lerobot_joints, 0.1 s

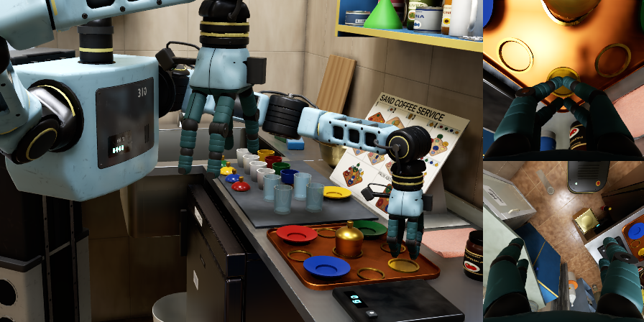R joints 149 52 -123 99 125 -102 -50, 423 -267 334, 0 0 -100, 0 100 0, 112, tips 19 -66 131, 19 66 131, -19 66 131, -19 -66 131. L joints 74 27 -71 55 -110 87 110, 623 226 39, 7 0 -100, 11 99 0, 0, tips 19 5 131, 19 -7 131, -19 -6 131, -19 7 131. Torso joints 736. Base. Camera 709 -939 526, -35 90 -27, 93 37 3
{"right_j1.pos": 148.8, "right_j2.pos": 52.4, "right_j3.pos": -122.9, "right_j4.pos": 99.2, "right_j5.pos": 124.9, "right_j6.pos": -101.6, "right_j7.pos": -49.7, "right_grip.pos": 100, "right_thumb_x.pos": 18.6, "right_thumb_y.pos": -65.9, "right_thumb_z.pos": 131.1, "right_index_x.pos": 18.6, "right_index_y.pos": 65.8, "right_index_z.pos": 131.2, "right_middle_x.pos": -18.6, "right_middle_y.pos": 65.8, "right_middle_z.pos": 131.2, "right_ring_x.pos": -18.6, "right_ring_y.pos": -65.7, "right_ring_z.pos": 131.2, "left_j1.pos": 73.8, "left_j2.pos": 27.0, "left_j3.pos": -71.4, "left_j4.pos": 55.5, "left_j5.pos": -109.7, "left_j6.pos": 86.7, "left_j7.pos": 109.7, "left_grip.pos": 0, "left_thumb_x.pos": 18.9, "left_thumb_y.pos": 4.9, "left_thumb_z.pos": 131.4, "left_index_x.pos": 18.6, "left_index_y.pos": -7.3, "left_index_z.pos": 131.5, "left_middle_x.pos": -18.6, "left_middle_y.pos": -6.3, "left_middle_z.pos": 130.7, "left_ring_x.pos": -18.6, "left_ring_y.pos": 6.7, "left_ring_z.pos": 130.7, "t1.pos": 735.8, "forward.pos": 0.0, "left.pos": 0.0, "turn_left.pos": 0.0}

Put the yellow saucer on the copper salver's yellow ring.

{"right_j1.pos": 148.8, "right_j2.pos": 52.4, "right_j3.pos": -122.9, "right_j4.pos": 99.3, "right_j5.pos": 124.9, "right_j6.pos": -101.6, "right_j7.pos": -49.7, "right_grip.pos": 100, "right_thumb_x.pos": 18.6, "right_thumb_y.pos": -65.8, "right_thumb_z.pos": 131.2, "right_index_x.pos": 18.6, "right_index_y.pos": 65.7, "right_index_z.pos": 131.2, "right_middle_x.pos": -18.6, "right_middle_y.pos": 65.7, "right_middle_z.pos": 131.2, "right_ring_x.pos": -18.6, "right_ring_y.pos": -65.7, "right_ring_z.pos": 131.2, "left_j1.pos": 74.4, "left_j2.pos": 27.7, "left_j3.pos": -71.1, "left_j4.pos": 56.6, "left_j5.pos": -109.4, "left_j6.pos": 87.7, "left_j7.pos": 110.0, "left_grip.pos": 0, "left_thumb_x.pos": 18.9, "left_thumb_y.pos": 5.9, "left_thumb_z.pos": 131.4, "left_index_x.pos": 18.6, "left_index_y.pos": -5.3, "left_index_z.pos": 130.4, "left_middle_x.pos": -18.6, "left_middle_y.pos": -7.3, "left_middle_z.pos": 130.7, "left_ring_x.pos": -18.6, "left_ring_y.pos": 7.7, "left_ring_z.pos": 130.7, "t1.pos": 735.8, "forward.pos": 0.1, "left.pos": 0.0, "turn_left.pos": 0.0}
